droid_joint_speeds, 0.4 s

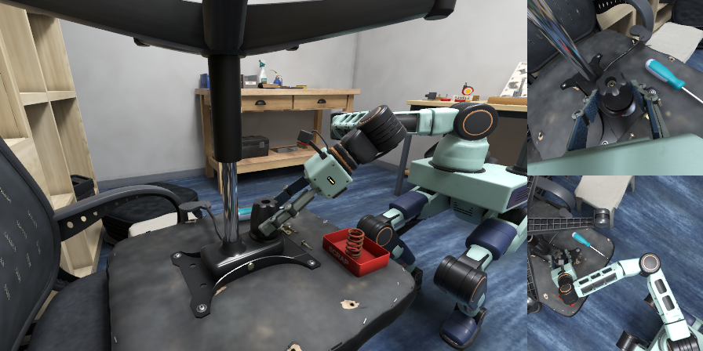R joints 41 94 97 101 39 -96 85, 703 -28 624, 63 -38 -68, -51 -86 1, 66. Torso joints 20. Base. Camera 943 390 886, -45 -83 -33, -88 47 0

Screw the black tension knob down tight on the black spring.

[-0.11, -0.01, 0.00, -0.11, 0.00, -0.14, 0.14, 0.44, 0.000, 0.000, 0.000, 0.000]
